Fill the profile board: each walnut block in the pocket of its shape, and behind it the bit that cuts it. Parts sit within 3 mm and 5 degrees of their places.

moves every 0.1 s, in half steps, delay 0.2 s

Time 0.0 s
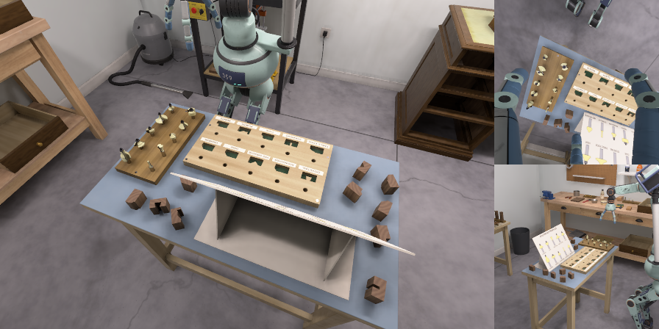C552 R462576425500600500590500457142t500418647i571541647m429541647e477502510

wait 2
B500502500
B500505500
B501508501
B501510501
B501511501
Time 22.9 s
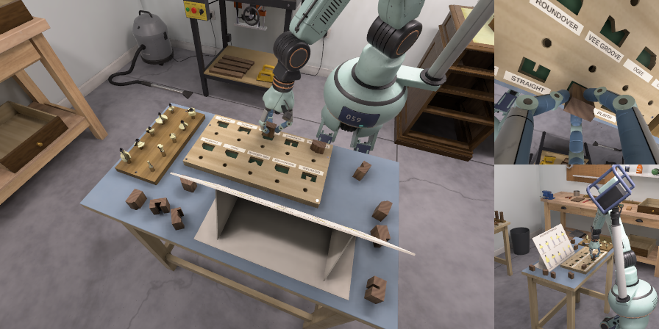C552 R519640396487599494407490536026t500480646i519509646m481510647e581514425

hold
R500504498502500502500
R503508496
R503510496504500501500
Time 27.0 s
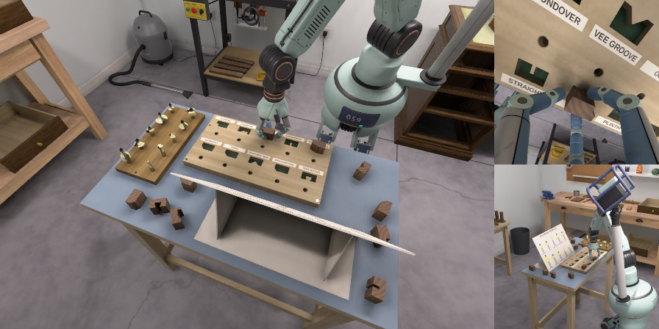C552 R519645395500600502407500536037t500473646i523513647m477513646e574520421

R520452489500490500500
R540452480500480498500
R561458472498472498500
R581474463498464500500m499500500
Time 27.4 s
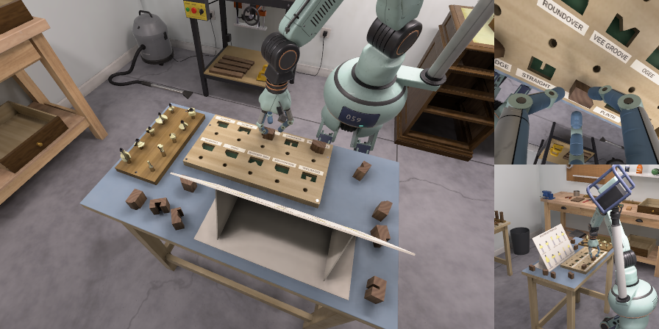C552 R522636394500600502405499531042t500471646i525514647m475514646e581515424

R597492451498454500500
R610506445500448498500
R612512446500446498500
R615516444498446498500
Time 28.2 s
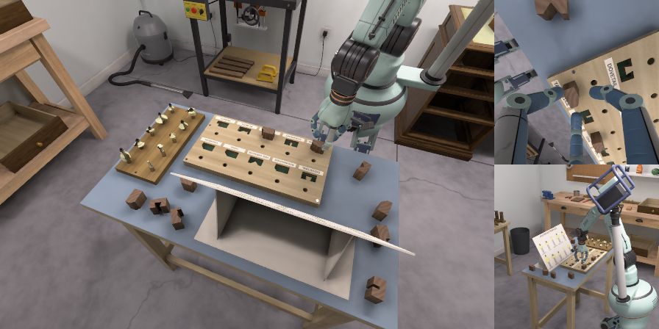C552 R566635374499600501408500461043t500471646i526515647m474515646e600509422

R586516457498460498500
R566512466498468498500
R549508476498476498500
R529506486498486500500
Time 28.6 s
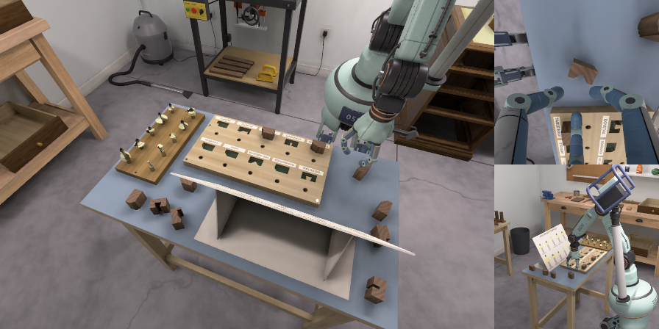C552 R587639364499600500426500433043t500471646i526515647m474515646e605510417

hold
hold
hold
R500508500500500498500
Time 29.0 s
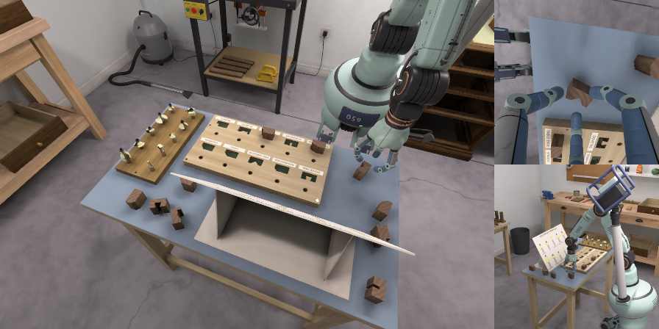C552 R592640362499600500432499427043t500471646i526515647m474515646e606510416

R500520500
R498530500
R498534502
R500530502
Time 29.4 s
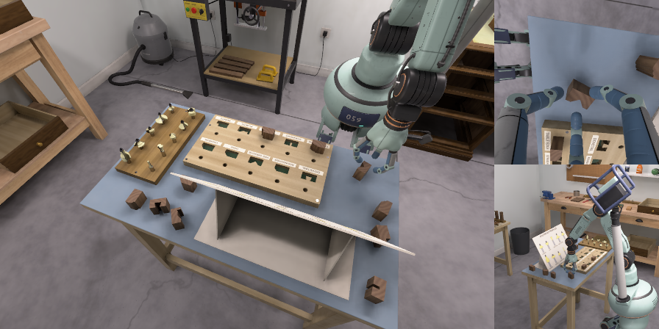C552 R592642362500600500432500427043t500471646i526515647m474515646e605512414

R500524502t500505500i495497500m505497500
R500516500t500511500i490494500m510494500
R500508500i490494500m510494500
Rt500503500i498499499m502499499
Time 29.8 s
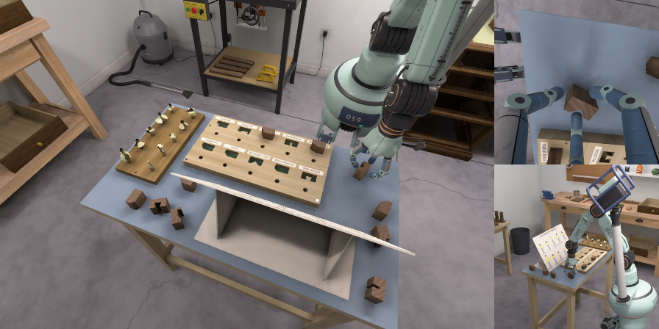C552 R592648362500600500432500427039t500473646i524514647m476514647e604514410

Rt500503499i494497498m506497498
Rt500504500i497498500m503498500
Rt500502499i496498499m504498499
Rt500504499i494497498m506497498
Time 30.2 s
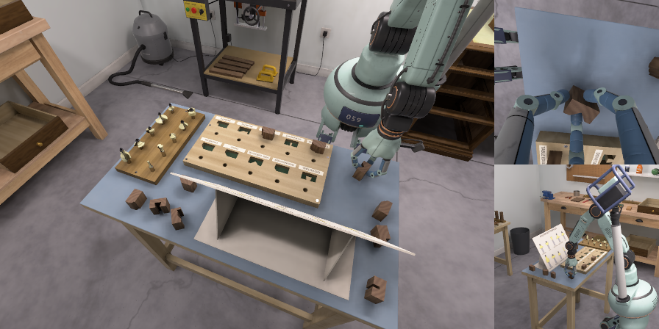C552 R592649362500600500432500427022t500480646i516510646m484509646e604514410

Rt500503498i494497497m506497497
Rt500505498m507496497
hold
Rt500504499
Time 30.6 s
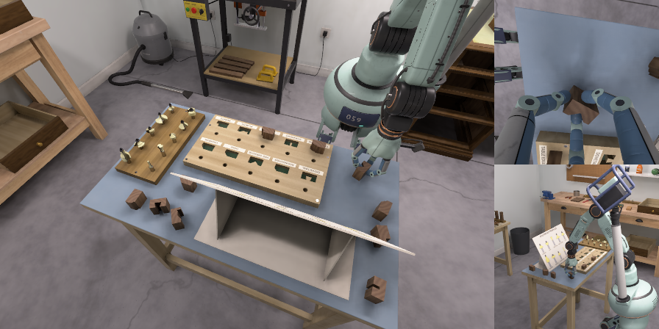C552 R592649362500600500432500427019t500482646i514508646m485509646e604514410

hold
hold
R500494500
R498486500500498500500
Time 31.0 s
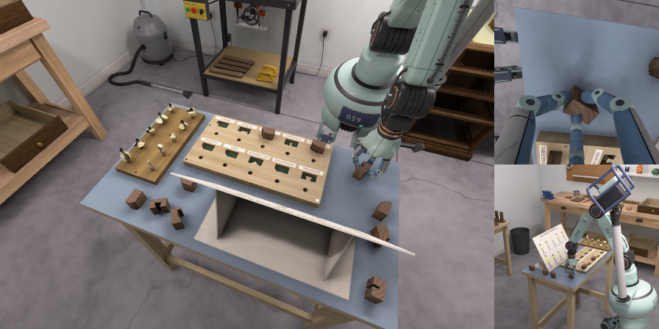C552 R592649362500600500432500427018t500482646i514508646m485508646e604514410

R486476502500490500500
R467466505500478502500
R446464507500464502500
R427470510499450504500
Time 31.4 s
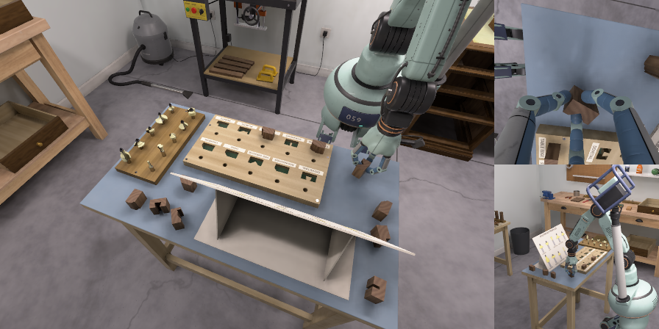C552 R588644362500600499438499421018t500482646i514508646m485508646e603512413

R409482511499438506500
R394494513501428508500
R386500514503422509500
R384502513503420509500
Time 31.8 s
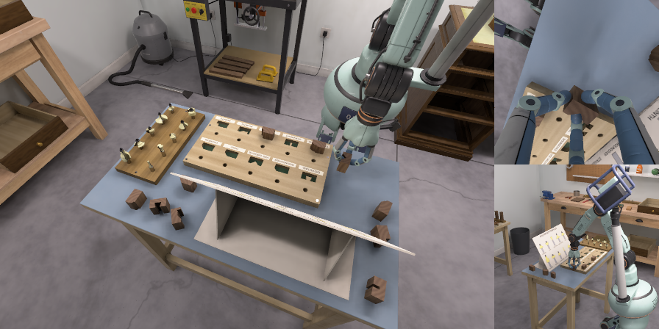C552 R569640364497600498479497402018t500482646i514508646m485508646e598512416

R384500513502420511500
R386500514502422511500
R384500515504422511500
R386500514504422511500
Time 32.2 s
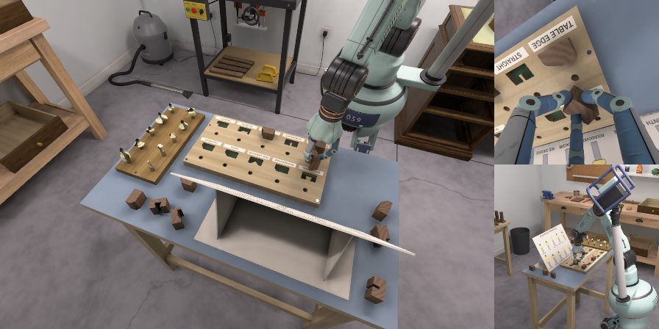C552 R544640367493600496537499407018t500482646i514508646m485508646e589515415

R384500513506422511500
R390502514506426513500
R405502513504436511500
R423500510505446509500
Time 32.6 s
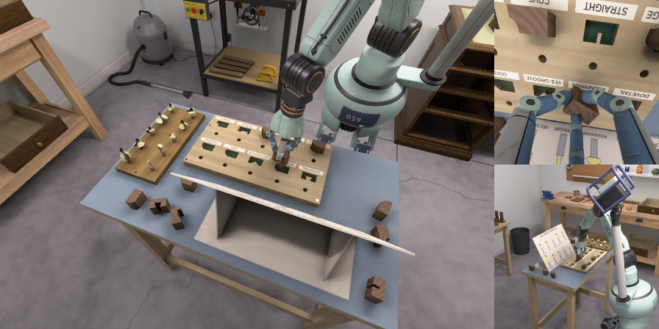C552 R519640369489599494582506443018t500482646i514508646m485508646e578521415

R444500505505462507500
R465500502503476507500
R481502503501488504500
R494500501500496502500
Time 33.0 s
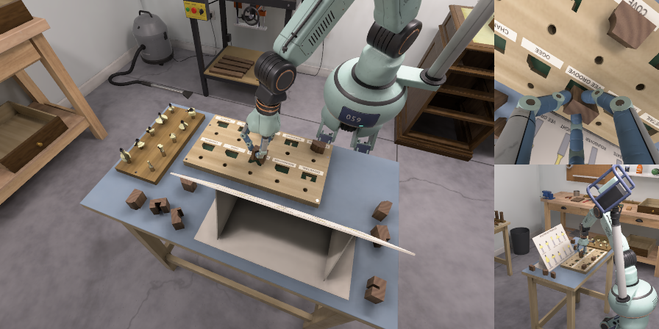C552 R506640371486599493595511470018t500482646i514508646m485508646e572525414

Ri494499498
hold
hold
R500504500
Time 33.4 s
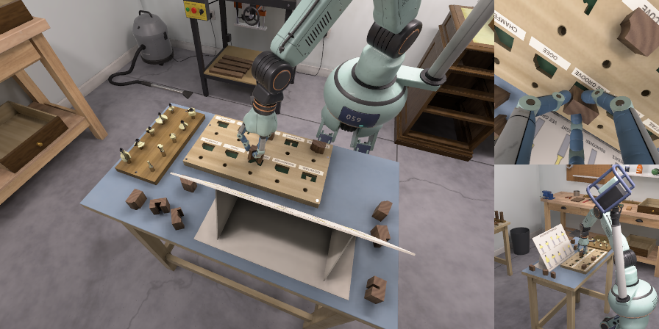C552 R506640371486599492595512472018t500483646i514509646m485508646e572525414

R500510500500498500500
R500510498
R500508498
R502506500
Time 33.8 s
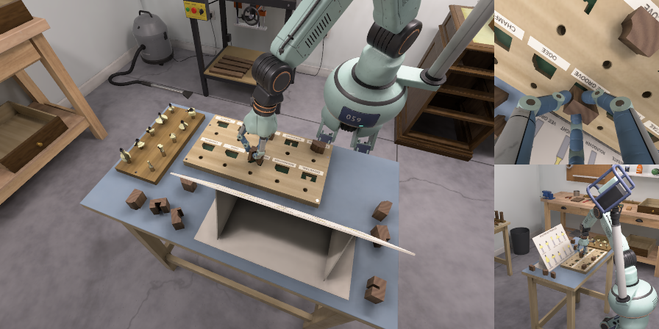C552 R506641371486599492595512472018t500483646i514509646m485508646e571526414

R502504502
R504502503
R504502503
R504502501504500501500
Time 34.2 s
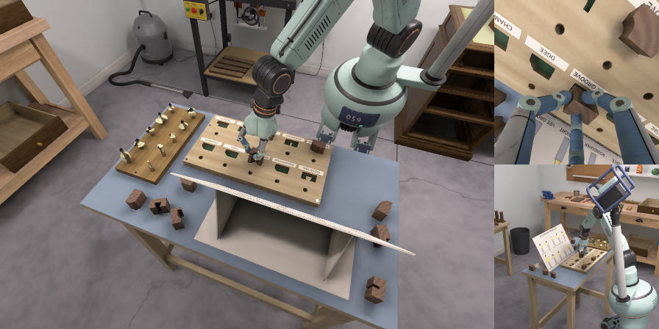C552 R506642371486599492595512472018t500483646i514509646m485508646e571526414

R500504498506500499500
R499504496509500495500
R497504493509500493500
R497506495508500491500i495497498m508496496
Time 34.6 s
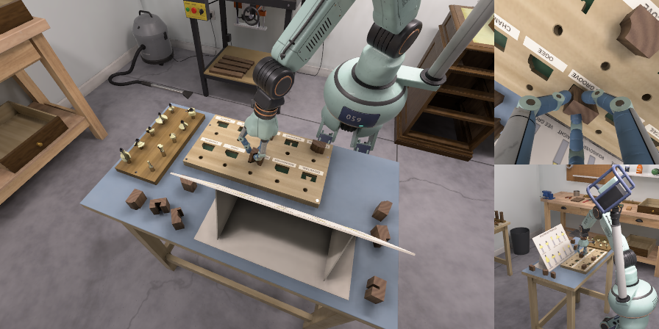C552 R506643371487599496596512473018t500483646i514509646m485508646e570527413

R496510497502500488500
R494510501498500488500
R494512501498502489500
R496510501498502489500
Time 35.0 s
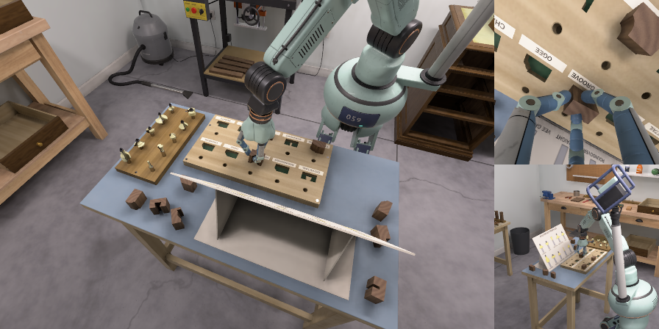C552 R505645370494600499596505473018t500482646i514508646m485508646e567531411

R498506502
hold
hold
Rt500503499i496499499m505497498
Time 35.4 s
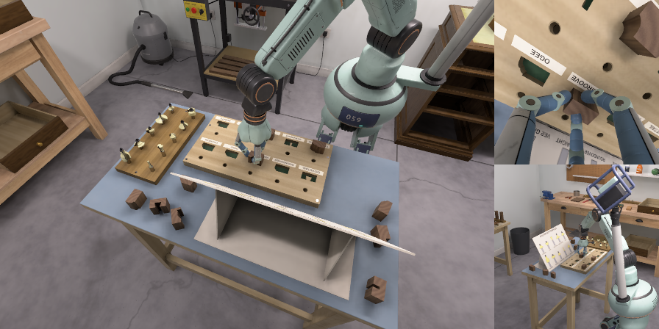C552 R505646371499600498596500473018t500482646i514508646m485508646e564533411

Rt500501499i498500499m502499499
Rt500499500i501500500m499501500
Rt500497500i503501500m498502500
Rt500495500i505503500m496503500
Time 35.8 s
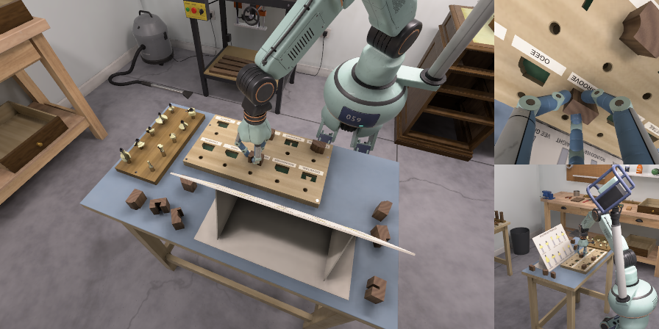C552 R505646371499600498596500473019t500481646i515508646m484508646e564533411

Rt500492500i508505500m493504500
Rt500494500i506504500
hold
hold
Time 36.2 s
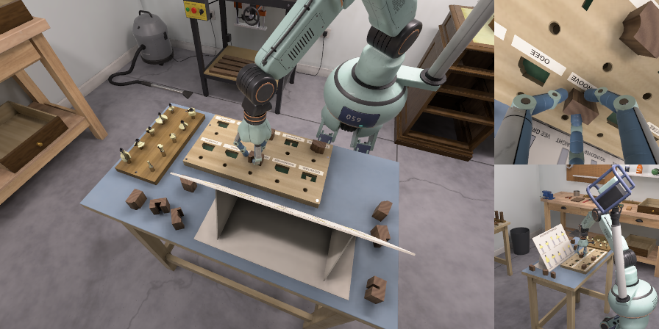C552 R505646371499600498596500473034t500474646i521512646m479512646e564533411

hold
R500494500
R500488500
R500478500
R500470500
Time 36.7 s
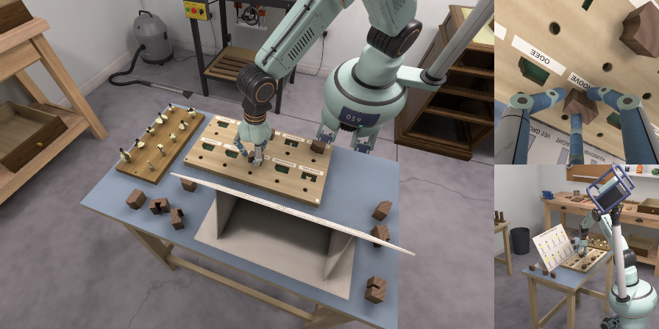C552 R505645371499600498596500473037t500473646i523513646m477513646e565532411

R500460500
R502458498t500497500i503502500m498502500
R513462492500508498500
R529472484500518498500
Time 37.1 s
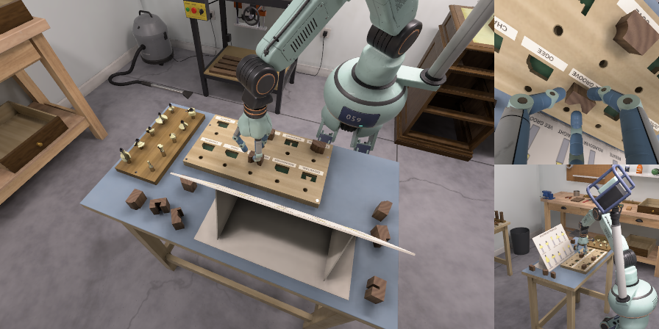C552 R505638370499600498596501473037t500473646i523513646m477513646e567529413

R550486478500530498500
R568500469500540498500
R586504459500552498500
R597506453500560498500
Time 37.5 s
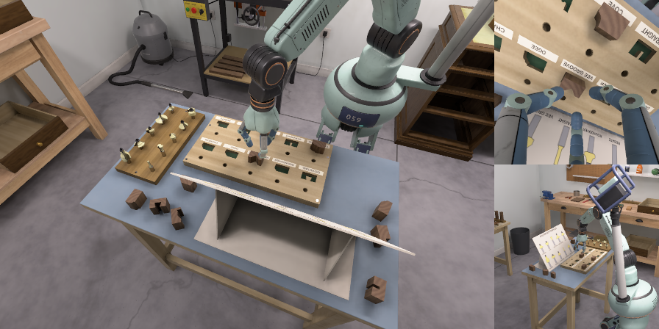C552 R513633367499600498590500457043t500471646i525515646m475515646e574525413

R605508450500564498500
R603508450500564498500
R605508450500566498500
R603508450500566498500
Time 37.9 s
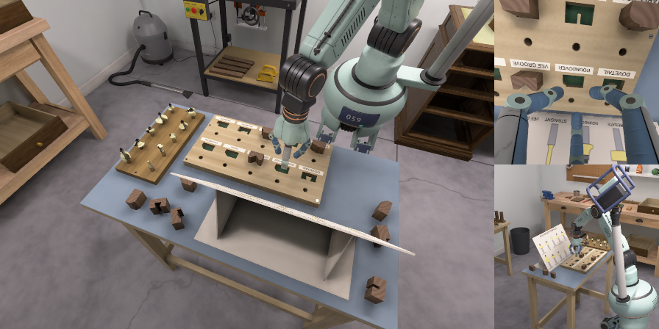C552 R535635357500600499562500422043t500470646i525515646m475515646e584521410

R605510450498566498500
R606508449498566498500
R603508450500564498500
R603508450500564498500
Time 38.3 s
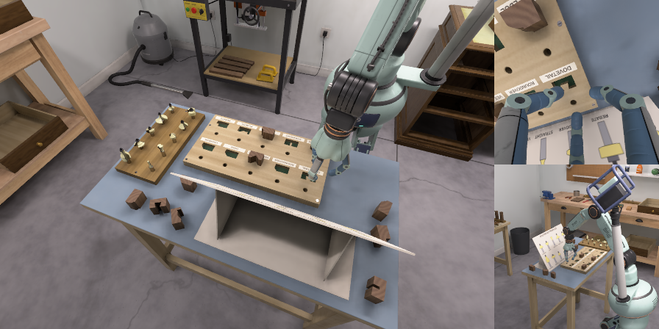C552 R558637347499600499518499402043t500470646i525515646m475515646e593520406

R603508450500564498500
R599508451498562498500
R586508459498554498500
R570506467500544498500
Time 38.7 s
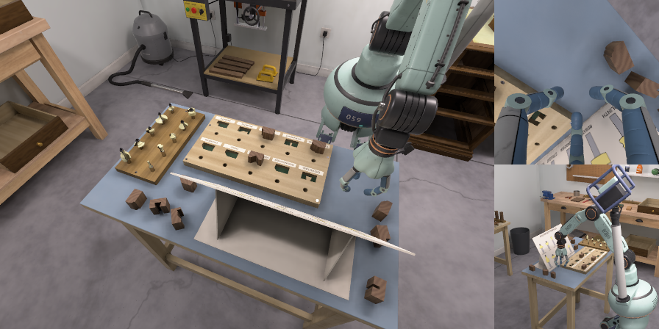C552 R581638336500600500470500404043t500470646i525515646m475515646e601521401

R551502476500532498500
R531502485498520498500
R515502492498510498500
hold
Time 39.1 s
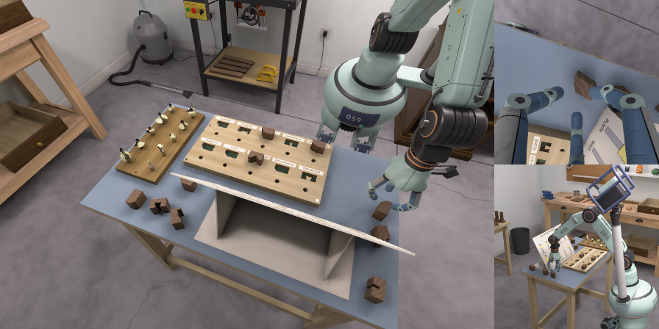C552 R595639330500600500444501417043t500470646i525515646m475515646e605523398

hold
R500500500500500500500
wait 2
R500508500
R500520500500500502500
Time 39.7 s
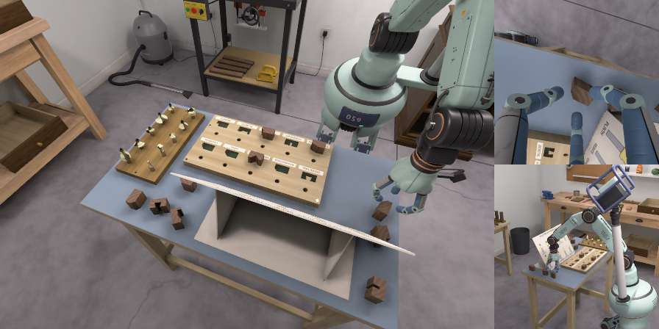C552 R596640330501600500441501419043t500470646i525515646m475515646e605523397

R500530500
R500532500
R500530500
R500524502t500505500i496498500m504497500
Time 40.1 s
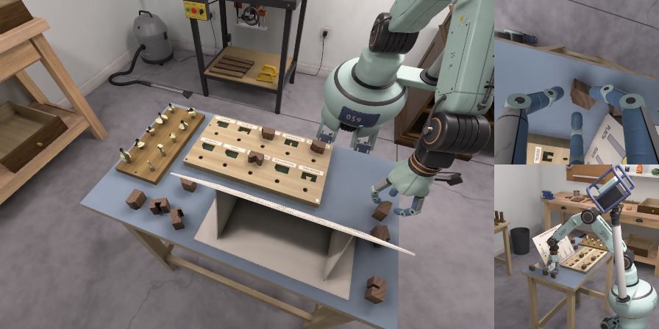C552 R596644330500600500441500419043t500470646i525515646m475515646e605526395

R500514500t500502500i499499500m501499500
R500508500t500504499i495497499m505497499
Rt500504500i497498500m503498500
hold
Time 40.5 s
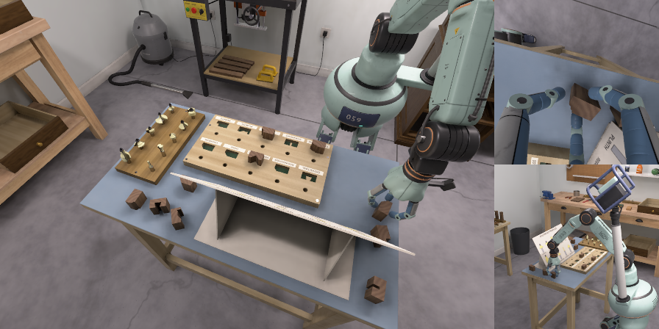C552 R596649330500600500441500419038t500473646i524514646m477513646e605527393

Rt500503501i497499501m503498501
Rt500504501i497498501m503498501
Rt500504500i496498500m504498500
Rt500501499i498499499m502499499
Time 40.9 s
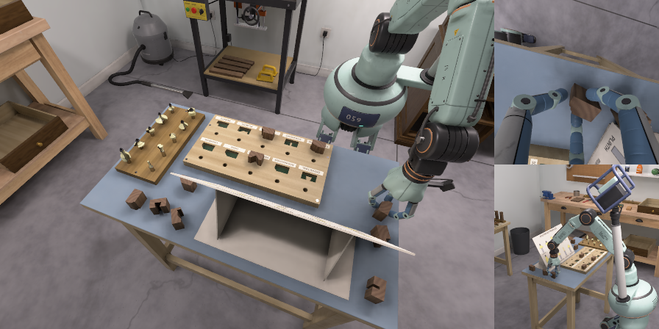C552 R596649330500600500441500419030t500477646i521512647m480511647e605527393

Rt500503498i494497497m506497497
Rt500503498i493496496m507497496
Ri493497497m507497497
hold
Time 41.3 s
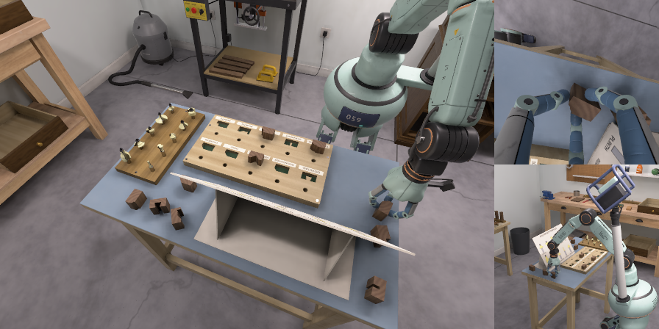C552 R596649330500600500441500419026t500480646i519510646m481510646e605527393

hold
R500494500
R498484502
R485470508500492500500
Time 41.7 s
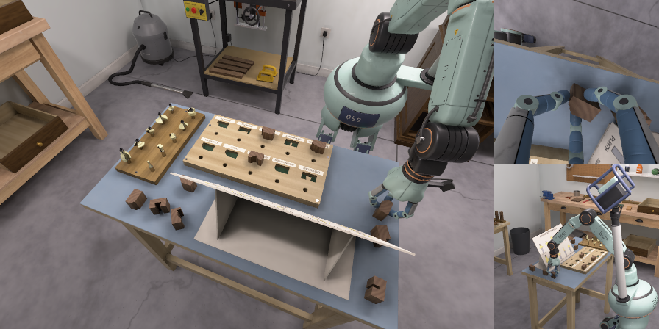C552 R596649330500600500441500419025t500481645i519510646m481509646e605527393

R467458515500484502500
R445448523500474502500
R428442533500466502500
R410450542499456504500
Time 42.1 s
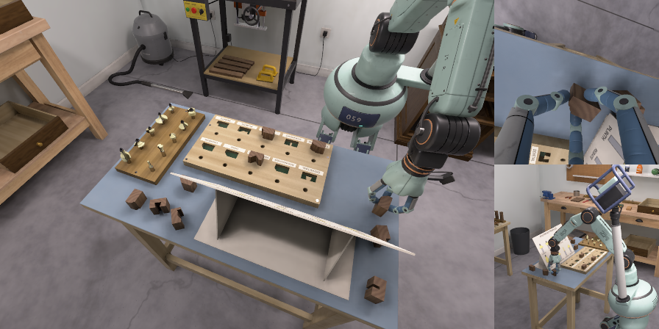C552 R591642332499600500448499414025t500481645i519510646m481509646e603522399

R395462548501448504500
R388478551501446506500
R384490552501444506500
R386498552503444507500
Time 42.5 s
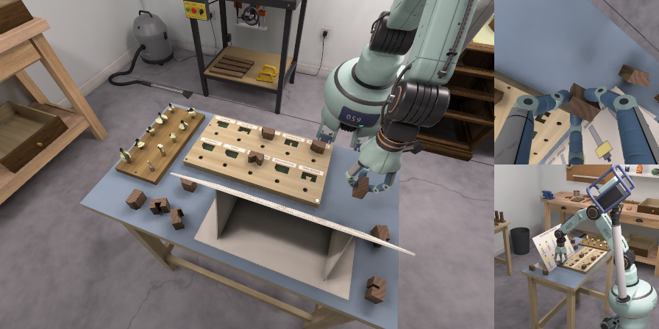C552 R570632341498600498480498402025t500481645i519510646m481509646e597517408

R386500550503444507500m506499498
R386500550501444506500
R386500550503444507500
R386500552503444507500i493498498
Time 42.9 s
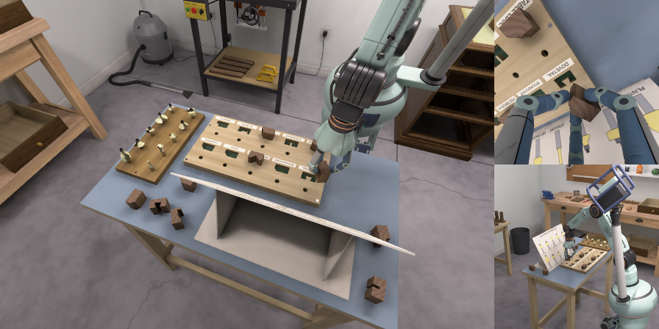C552 R545631351495600497522498402025t500481645i519510646m481509646e588518411

R386500552503444509500
R384500552503444509500
R388500551505446509500
R388500551505446509500i493498497
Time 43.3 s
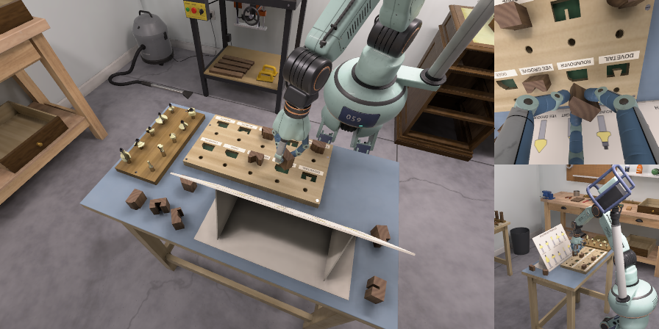C552 R520631362492600495560501420025t500481645i519510646m481510646e578521414

R393502549505446507500
R406510543505454507500
R423522534503462507500
R445532523503472507500
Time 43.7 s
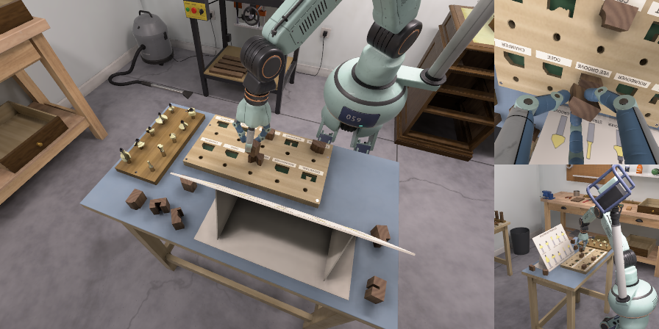C552 R496631372489599494586506450025t500481645i519510646m481510646e566528416

R463536516501482504500
R483528507
R495520503
R502510500
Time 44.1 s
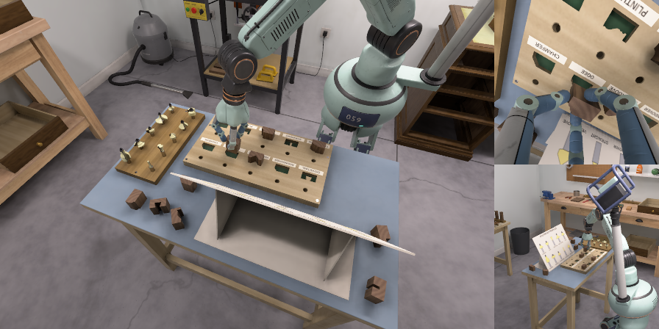C552 R485638377488599494594509466025t500481645i519510646m481510646e560533416

hold
R500500498
hold
hold
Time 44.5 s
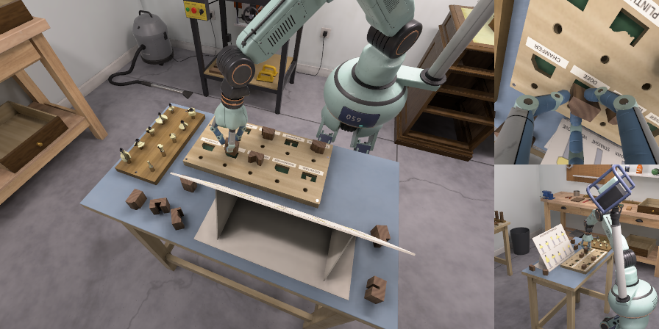C552 R485640377487599494594510466025t500481645i519510646m481510646e560534416

R500504500500498500500
R500510500
R500512500
R500508500
R500506500
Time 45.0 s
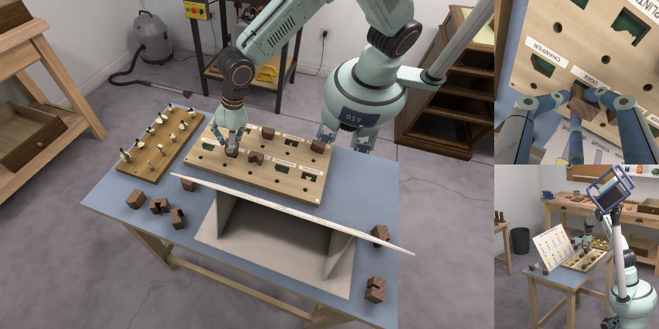C552 R485641377487599494594510467025t500481645i519510646m481510646e559535416

hold
R502502500i493499498
R504500503
R504502503502500500500
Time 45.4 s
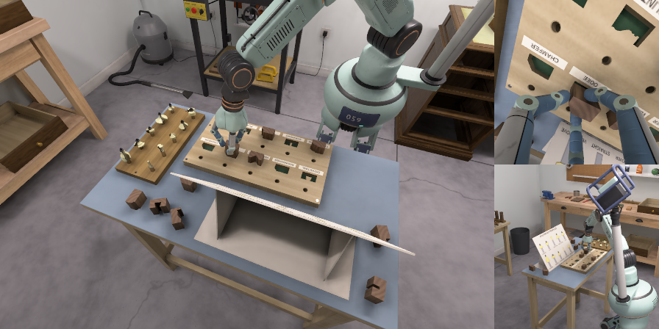C552 R485642377487599494594510467025t500481645i519510646m481510646e559535416

R500504500506500499500i493498497
R499504496509500495500m507499498
R497504493511500494500
R497508495508500491500
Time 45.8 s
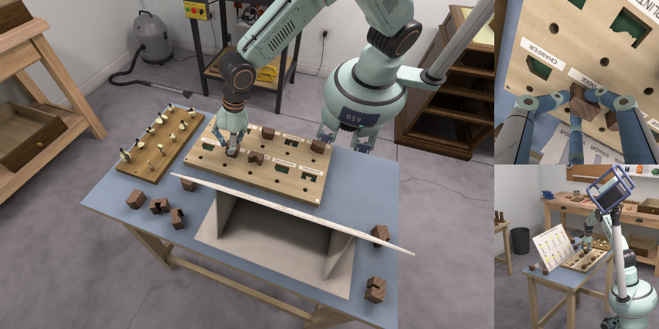C552 R486643377488599496594510467025t500481645i519511646m481510646e558536415

R496508497504500490500
R496510499500500490500
R496510501498500488500
R496512501498502488500
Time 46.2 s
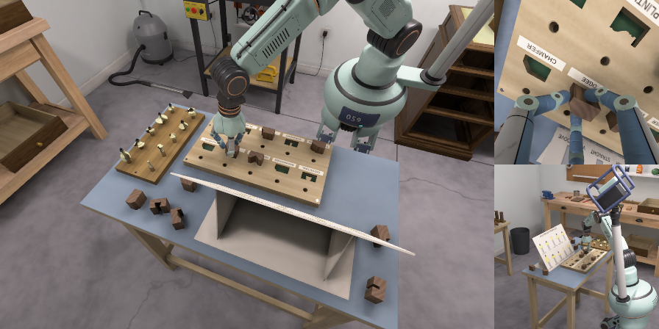C552 R485644376494600501595506468025t500481645i519511646m481510646e555541413

R496508501
R498504500498500498500
R500500500
hold
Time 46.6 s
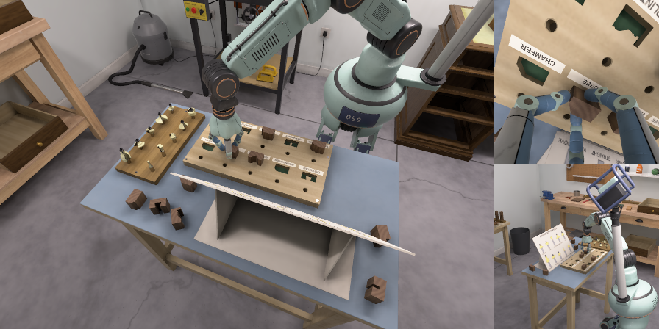C552 R484646376501600500594499467025t500481645i519511646m481510646e552545413

Ri494498498
Rt500501500i497499499m503499499
Rt500499500i501500500m499500500
Rt500497500i502501500m498501500
Rt500496500i503502500m497502500
hold
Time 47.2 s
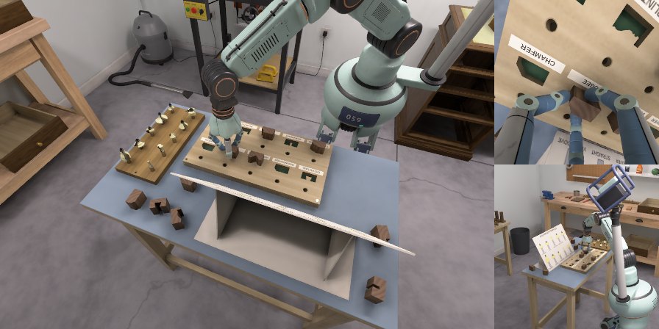C552 R484646377501600500595499467028t500480645i521511646m480510646e552545413

Rt500498500
Rt500498500m499501500
Rt500497501m499501500
Rm499501500
Ri500501500
hold
Rt500499500
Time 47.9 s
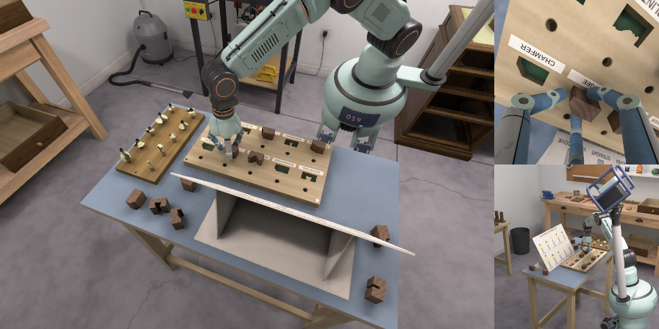C552 R484646376501600500595499467036t500474646i523513646m477513646e552545413

hold
R500496500
R500488500
R500476500
R500466500t500497500i503501500m498502500
R489456502500500502500
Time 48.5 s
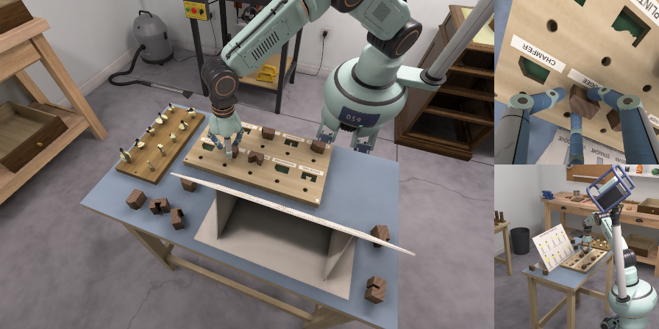C552 R484644376501600500595499467037t500473646i523513646m477513646e553543414

R473448506497500504500m498502500
R448450508494500509500i501501500
R426462508494500513500
R408484491493500517500
